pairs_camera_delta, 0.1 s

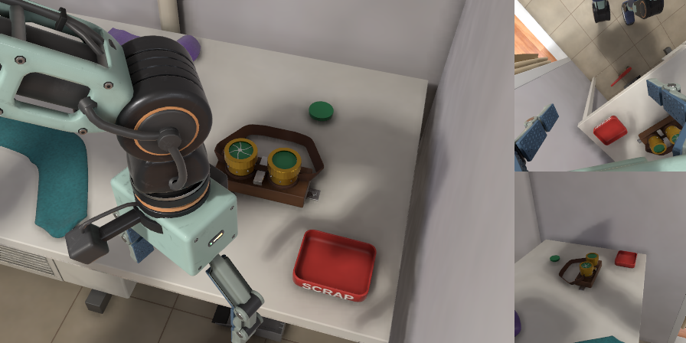R -71 130 618, 0 65 76, -76 -50 42, 138. Base. Camera 816, 1 -65 -76

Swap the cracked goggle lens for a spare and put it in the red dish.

position x=+1 y=+0 z=+2 rotation rx=-0.2 ry=-0.1 rz=+0.1 | base forward=+33 left=+0 turn_left=+0.0
